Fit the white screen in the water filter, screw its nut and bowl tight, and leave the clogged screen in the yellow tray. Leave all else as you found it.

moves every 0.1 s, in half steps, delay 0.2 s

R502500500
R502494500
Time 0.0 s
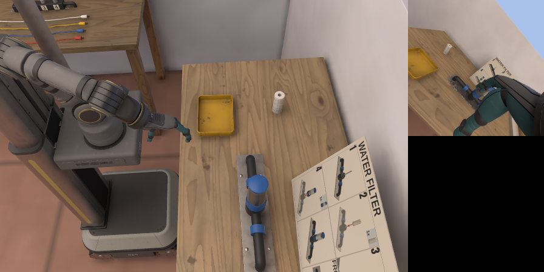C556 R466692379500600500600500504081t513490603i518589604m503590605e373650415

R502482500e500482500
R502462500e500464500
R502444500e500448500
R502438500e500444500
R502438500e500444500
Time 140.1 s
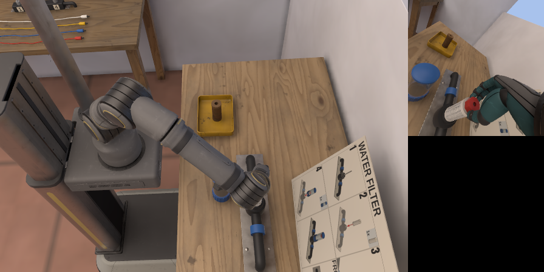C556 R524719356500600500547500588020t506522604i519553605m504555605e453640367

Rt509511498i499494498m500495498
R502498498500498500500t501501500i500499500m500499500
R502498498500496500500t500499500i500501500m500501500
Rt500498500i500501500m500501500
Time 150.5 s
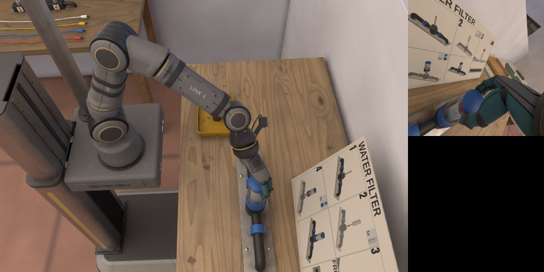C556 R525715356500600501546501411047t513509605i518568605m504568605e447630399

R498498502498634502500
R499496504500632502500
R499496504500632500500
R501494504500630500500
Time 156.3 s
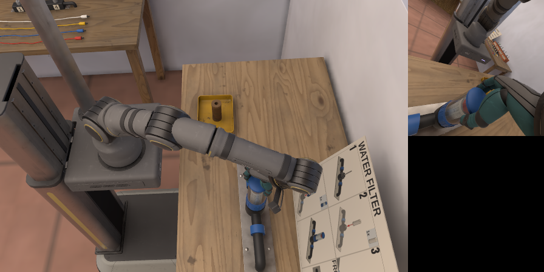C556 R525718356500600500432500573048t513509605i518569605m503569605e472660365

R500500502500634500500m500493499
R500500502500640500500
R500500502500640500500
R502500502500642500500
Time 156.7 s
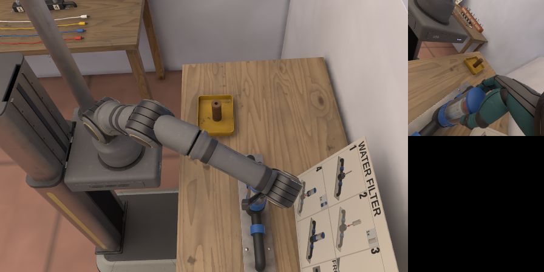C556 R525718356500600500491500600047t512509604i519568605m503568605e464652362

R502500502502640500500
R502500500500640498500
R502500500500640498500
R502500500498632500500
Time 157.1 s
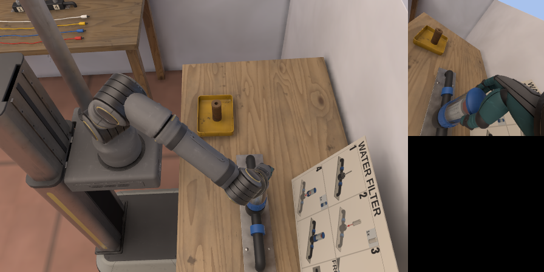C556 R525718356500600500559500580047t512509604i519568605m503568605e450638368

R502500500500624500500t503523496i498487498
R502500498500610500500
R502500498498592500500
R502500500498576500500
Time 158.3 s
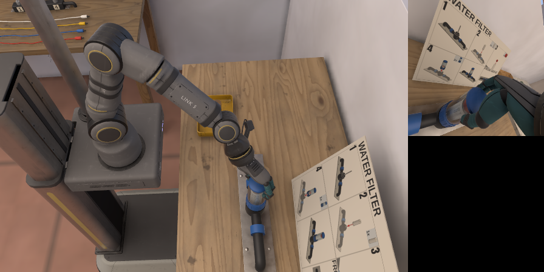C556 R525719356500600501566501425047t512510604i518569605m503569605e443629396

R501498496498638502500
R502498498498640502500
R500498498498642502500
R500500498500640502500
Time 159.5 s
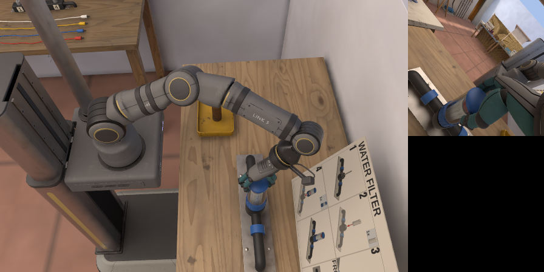C556 R525719355500600500401500488050t512508604i518570605m503569605e481661396

R500500500500498500500t501497500i500503500m500503500
R500500498500468500500t501494500i500506500m500505500
R502500498500426500500t500496500i500504500
R502498500500386500500m500503500
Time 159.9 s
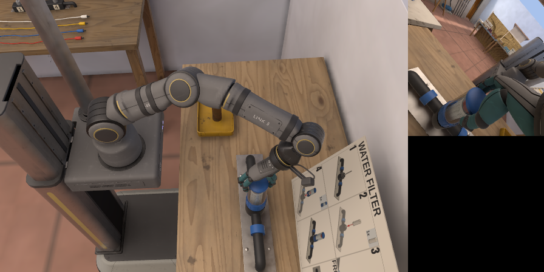C556 R525719356500600500401500489053t512506604i518572605m503571605e481661396

R502498502500366500500
R500498500500360500500
R500498500498358500500t500501500
R500498500498358500500
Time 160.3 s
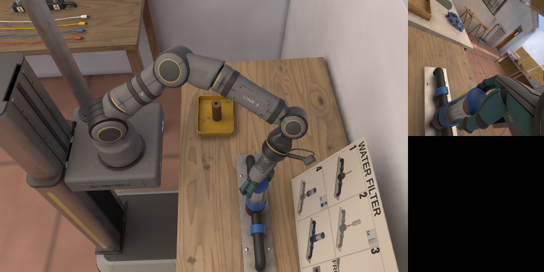C556 R525719355500600500426500432061t513502604i518576605m503576605e475653405

R500500502498358500500
R501500504500358500500
R501502504500358500500
R501500504500370500500
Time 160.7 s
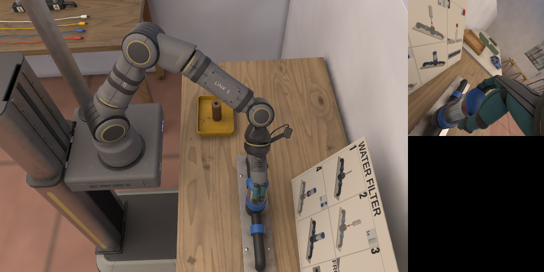C556 R525719355500600500500500400061t513503604i518576605m503576605e459638408

R500500502500390500500
R500500502500406500500
R500498500502416500500
R500498498502424498500
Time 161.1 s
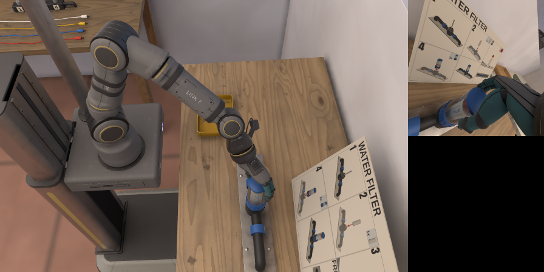C556 R525719356499600500567501426061t513503604i518576605m503576605e445630399

R499496496500430498500
R499498496500432498500
R502498498500430500500
R502498500502416500500
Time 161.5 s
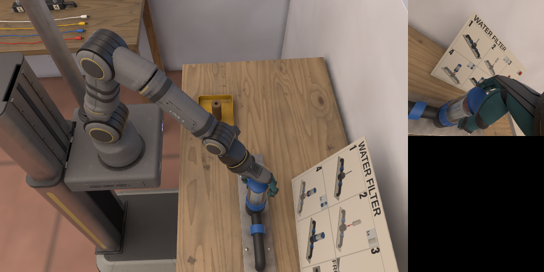C556 R525719356499600500592501462061t513503604i518576605m503576605e441628391

R504498501502400500500
R502496502502384498500
R502498502502370498500
R500498500502362500500
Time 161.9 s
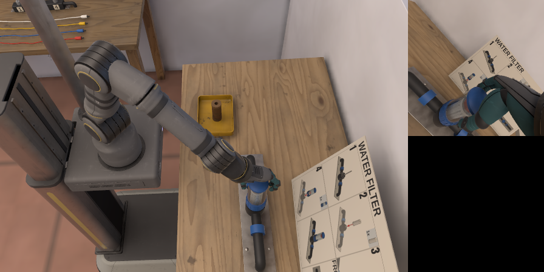C556 R525719356498600499600502503061t513503604i518576605m503576605e441630383

R500500498502360500500
R497502496502360502500
R497502496502360502500
R497502496500358502500
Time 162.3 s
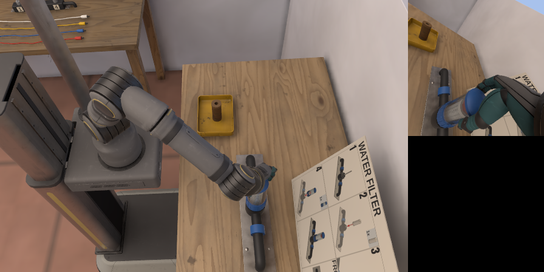C556 R525718356501600499562500578060t513503604i518576605m503576605e448636371

R497502496498358502500
R498502498498360502500
R500502498498360502500t500501500i500498500m501500500
R500502500499390504500t500506500i500494500m501495500
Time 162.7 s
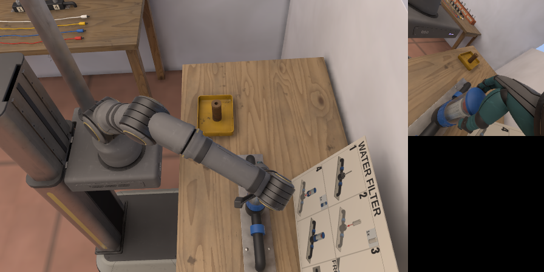C556 R525718356501600500494500600060t513503604i518576605m503576605e461650363

R500500500498434502500i500494500
Rt500505500i500494500m500495500
Rt500500501i500494500m500495500
Ri500499500m500495500
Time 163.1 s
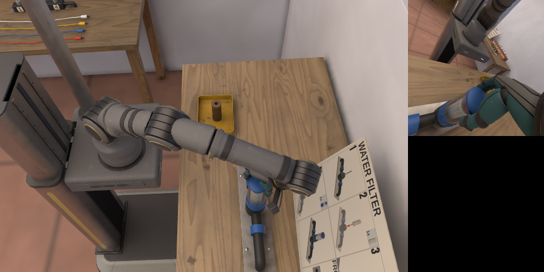C556 R525719356501600501432500573052t513507604i518571605m504572605e472660364

R500500500m500495500
Rt500505499i500497500m500499499
Rt501514498i500491499m500497499
R500500500500528500500t501521497i500486499m500494499
R500500500500572500500t501521497
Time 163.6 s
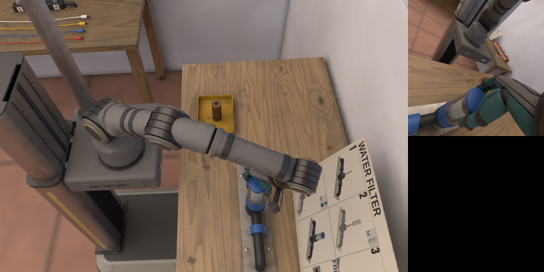C556 R524719356500600500431500573051t513506605i518570605m504568606e472660365

R500500502500612500500t501521497i499485498m500491499
R500500502500632500500t501522497
R500500502500640500500
R502500502502642500500
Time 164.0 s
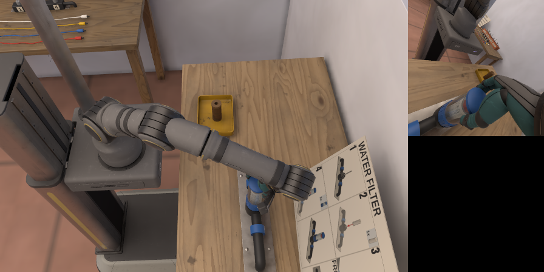C556 R524719356500600500449500586047t513509604i518568605m504568605e468656363

R502500500502642500500
R502500500500640500500
R502500500500640500500
R502500500500640500500
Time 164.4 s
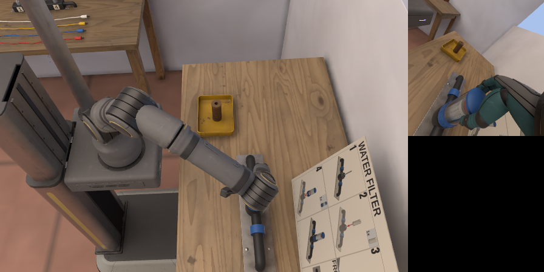C556 R525719356500600500538500593047t512508605i518567605m504567605e454642365

R502500500500636498500
R502500498498628500500
R500502498498616500500
R500500498498596500500
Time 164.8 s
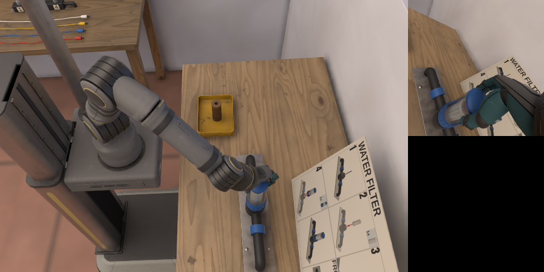C556 R525719356500600501594500535047t512508605i518567605m504568606e443632377

R500500498500580498500
R502500500500568498500
R502502500500566500500
R502502500498568502500t503521497i499484498m500491498
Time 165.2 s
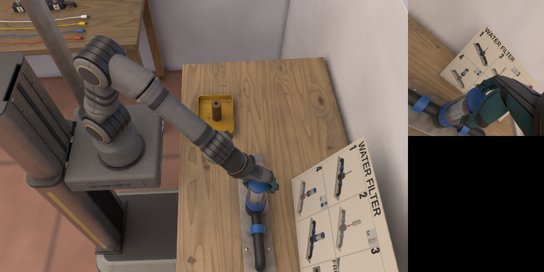C556 R525719356499600500597501474047t512509605i518568605m504568606e440629387

R502500500498574502500
R502500498496580503500
R502500498496592501500e545520562
R502500498496612503500
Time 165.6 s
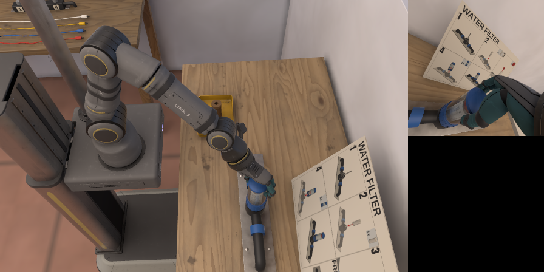C556 R525719356500600502582501443047t512509605i518568605m503569606e442629394

R502500498496628503500
R502500498496638503500
R500500498496640503500
R500500498498640502500
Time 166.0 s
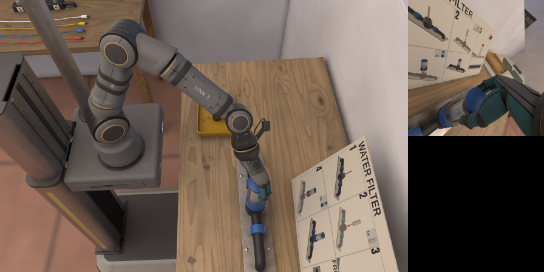C556 R525719356501600502529501404047t513509605i518568605m503568605e451633404

R500500500498640502500
R500500500500640502500
R500500500501640504500
R500500500502640502500
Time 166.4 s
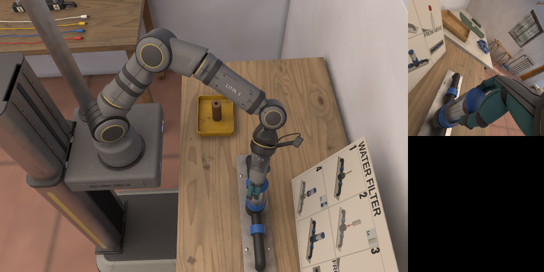C556 R525719355501600500458501409047t513508605i518567606m503567605e468646409

R500500500503614504500t501511499i500493499m500496499
R500500500500570502500t501500500i500499500m500499500
Rt500499500i500501500m500501500
R500500502500506502500t501498500i500501500m500501500
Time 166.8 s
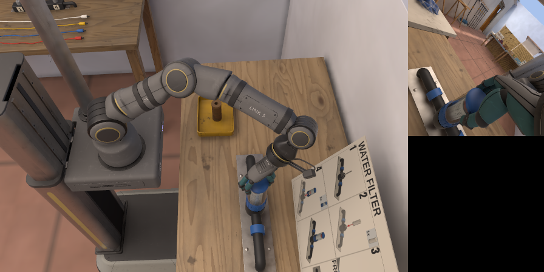C556 R525719355501600500405501469047t513508605i518567606m503568605e480660399

Rt501498500i500502500m500502500
Rt501497500i500502500m500502500
R500498500500472500500t500496500i500507500m500506500
R502498498500430500500t500497500i500505500
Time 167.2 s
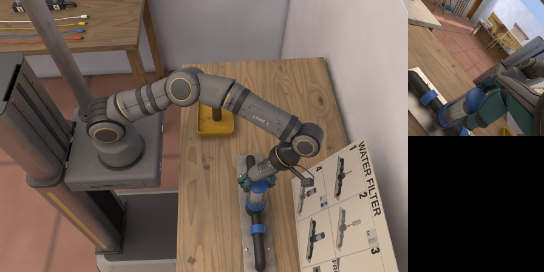C556 R525719355500600500401500489052t513506605i518570606m503570605e481662397

R502498500500390500500
R500498500500368500500
R500498500498360500500
R500498500498358500500
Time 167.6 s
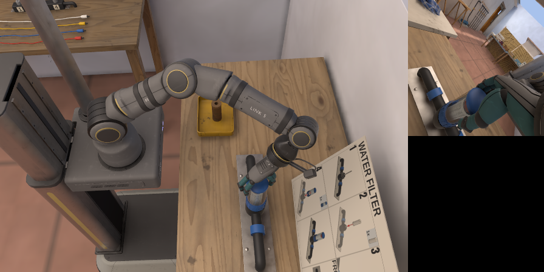C556 R525719355501600500409501459061t513503605i518576606m503576606e478657402

R502500502498358500500t500501500
R503500504498358502500
R501500504498358502500
R501500504500358500500
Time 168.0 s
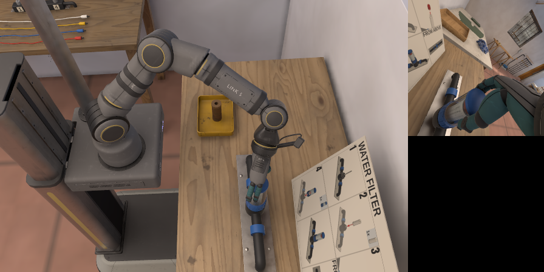C556 R525719355501600500467500406061t513502605i518576606m503576605e464643410

R499500504500368500500
R498500502502386500500
R500500502500402500500
R500500500500414498500
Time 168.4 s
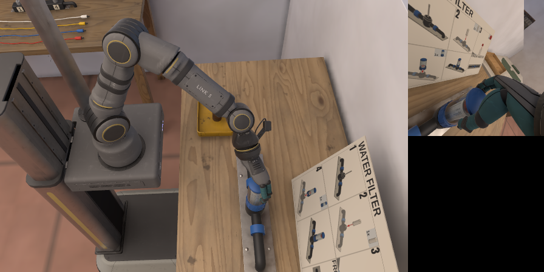C556 R525719356499600500546501411061t513503605i518576606m503576605e449632403

R502498498500422498500
R499498496500430498500
R501496496500432500500
R502496498500432500500
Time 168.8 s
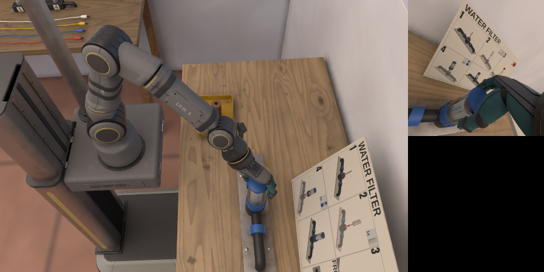C556 R525720356499600500585501448061t513503605i518576606m503576605e442629393

R502496500502418500500
R502498502504404497500
R504498501504386497500
R504498501504374497500
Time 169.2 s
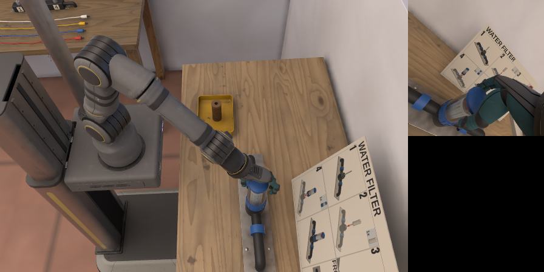C556 R525720356498600499598501480061t513503605i518576606m503576605e440629385

R502498500502366500500
R498500498502360500500
R497500496502360502500
R497502496502360502500
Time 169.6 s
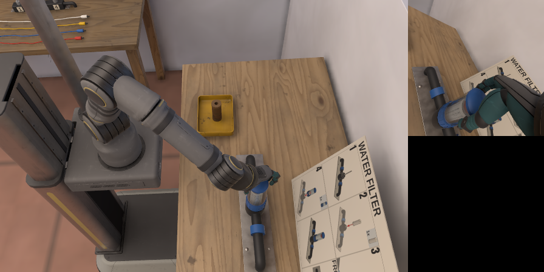C556 R525719356500600499585500553061t513503605i518576606m503576605e445634374

R497502496500360502500
R498502498500360502500
R498502498498360502500
R500502498498360502500
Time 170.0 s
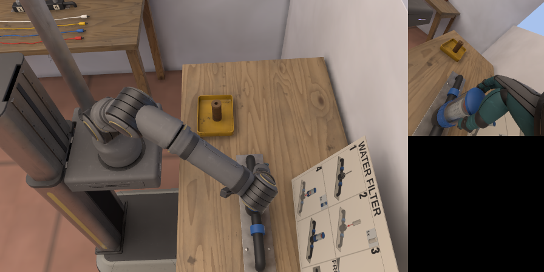C556 R525719356501600500518500598061t513503605i518576606m503576605e457646363

R500500498498386502500t500504500i500496500m500495500
R500500500498430502500
R500500500498470502500i500496500m500495500
Rt499504500i500496500m500495500
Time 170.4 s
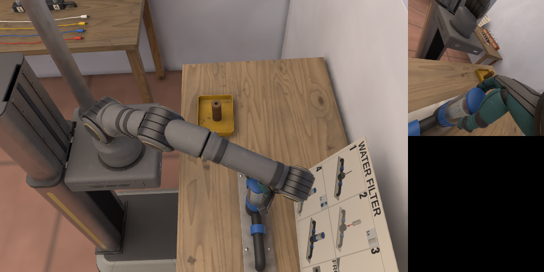C556 R525719356501600501443500582059t513504605i518575606m503575606e470659363

Ri500496500m500495500
Rt500504500i500496500m500495500
Ri500498500m500499500
Rt501512499i499493499m500496499
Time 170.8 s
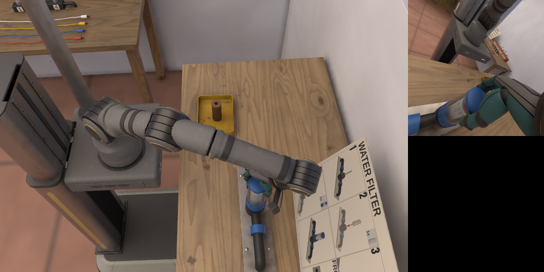C556 R525719356500600500432500574050t513507605i518570606m503569606e472661364

R500500500500524500500t501519497i499488498m500494498
R500500500500564500500t501520497i499487498m501493498
R500498500500602500500t501522496i499486498m501491498
R500498502500622500500
R500498502500630500500
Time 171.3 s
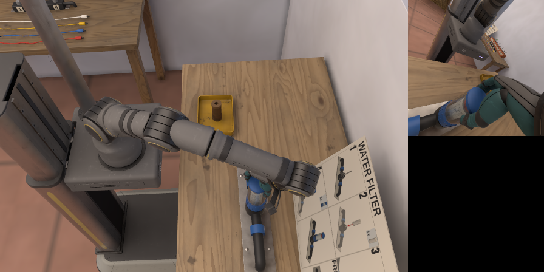C556 R525719356500600500442500581047t513509604i518569605m503568605e470659363

R500498502502632500500
R500498502502632498500
R502498502502632498500
R502498502500630500500
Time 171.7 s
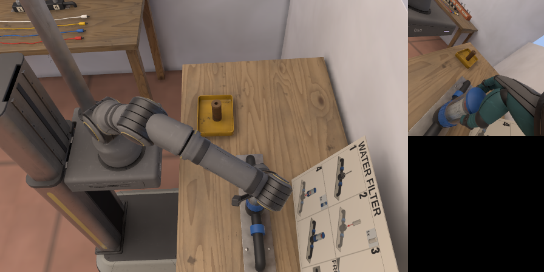C556 R525720356500600500511500599047t512509604i518568605m504568605e458648362

R502498500500630500500
R502498500500630500500
R500498500500632500500
R500498500500620498500
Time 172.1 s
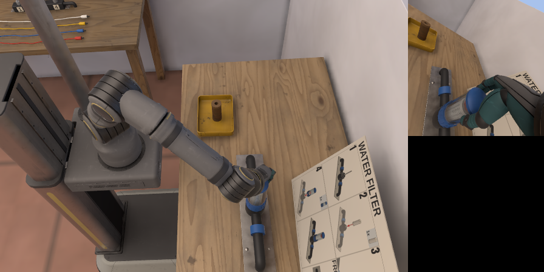C556 R525720356500600500571500570047t512509604i518568605m504568605e447636371

R500498500498600498500
R500498500498580500500t503522497
R502498500498568500500
R502498500500566500500
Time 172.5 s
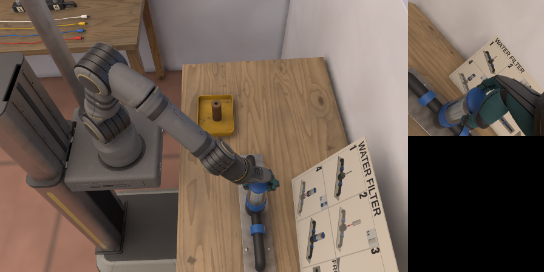C556 R525720356500600501600500503047t512509604i518568605m503568605e440630383

R502500500500564500500
R502498500500564500500
R502498500498564500500
R502500500496578501500
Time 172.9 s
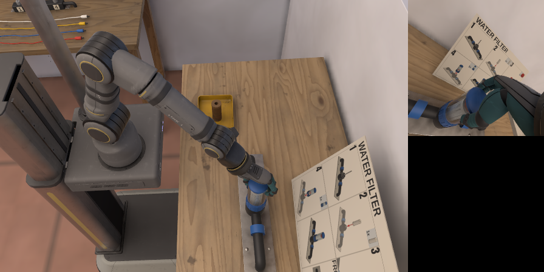C556 R525720356500600501592501462047t513510604i518569605m503569605e441629390

R502498498496600503500
R502498498496618503500
R504498497496628503500
R502498498496632501500t505521496i499485498
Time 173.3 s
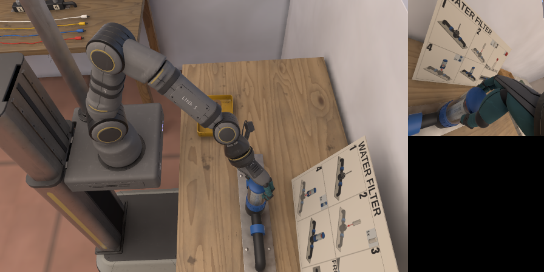C556 R525720356500600502569501428047t512510605i518569605m503569605e445630398

R500498498496632501500
R498498498498620500500t510522496i498487498m499490498
R500498500498600502500t515522497
R502498502500570502500t520522497i497487498
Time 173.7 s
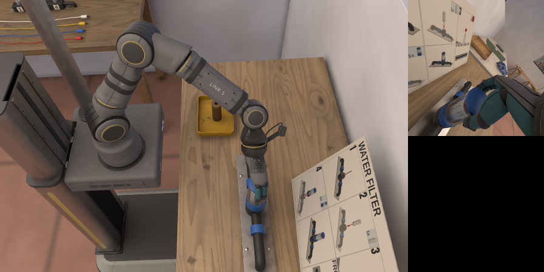C556 R525720355501600501493501400046t505509604i519567605m505568605e458638407

hold
R510498498500516500500t522521497i498486498m499495499
hold
hold
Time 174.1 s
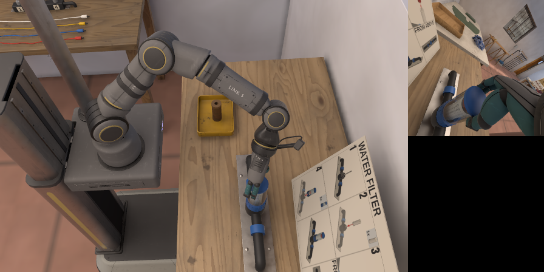C556 R524720356500600500449500414043t502512603i519568605m503566605e468645408

Rt518520497i498486498
R507498496500500500500t510509500i499493499m500497499
R507498496500498500500t500499500i500499500m501500500
R507498496500496500500i500501500m500501500
R507498496500496500500t501498500i500501500m500501500
R505498497500494500500t502498500i500502500m500502500
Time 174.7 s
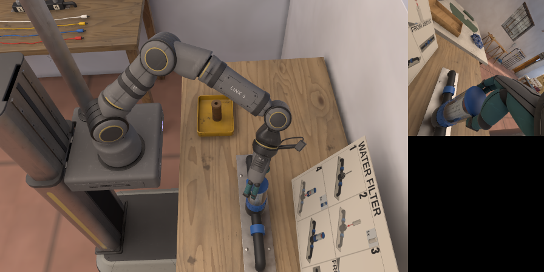C556 R524720356500600500448500415044t501511603i519569605m502567605e468646408

R504494497500494500500t502497500i500503500m500503500
R502478500t506491501i499509500m501509500
R502458500500496500500t509485501i499513500m501515500
R502434500500496500500t508486501i499513500m501515500
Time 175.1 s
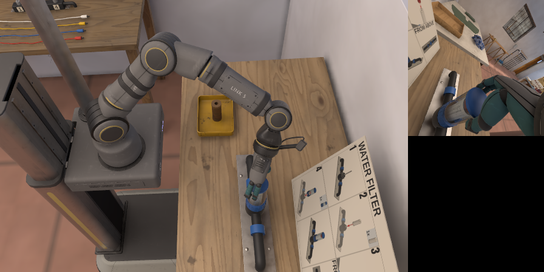C556 R525720355500600500450500413050t502508603i519571605m502570605e468646408

R498420498500492500500t505492500i500507500m501509500
R487412499500486500500t503498500i500502500m500503500
R471412498500478500500
R440428496500470500500
